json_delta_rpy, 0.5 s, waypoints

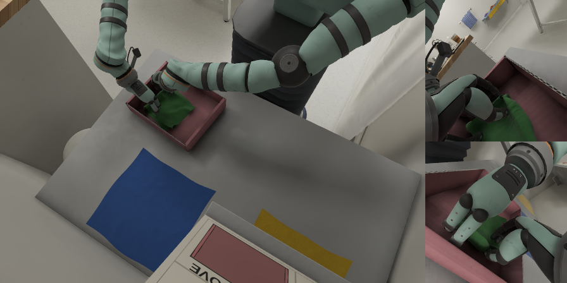R 447 -245 825, 0 1 -100, 15 99 1, 22, tips 13 22 104, 18 57 105, 4 57 105. L 376 -245 825, 0 0 -100, 1 100 0, 22, tips 13 -21 104, 18 -56 105, 4 -57 105. Base. Camera 674 181 1598, -28 -23 -93, -57 82 -3

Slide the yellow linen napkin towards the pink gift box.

{"right": {"position": {"x": 0.9, "y": 4.4, "z": 33.0}, "thumb": {"thumb_x": -0.1, "thumb_y": -1.0, "thumb_z": 0.4}, "index": {"index_x": 0.0, "index_y": 0.2, "index_z": 0.0}, "middle": {"middle_x": 0.0, "middle_y": 0.1, "middle_z": 0.0}}, "left": {"position": {"x": 0.0, "y": 8.2, "z": 42.0}, "rotation": {"roll": -0.1, "pitch": 0.0, "yaw": 0.0}, "thumb": {"thumb_x": 0.0, "thumb_y": 0.1, "thumb_z": 0.1}, "index": {"index_x": 0.0, "index_y": -0.7, "index_z": 0.2}, "middle": {"middle_x": 0.1, "middle_y": -0.5, "middle_z": -0.3}}}
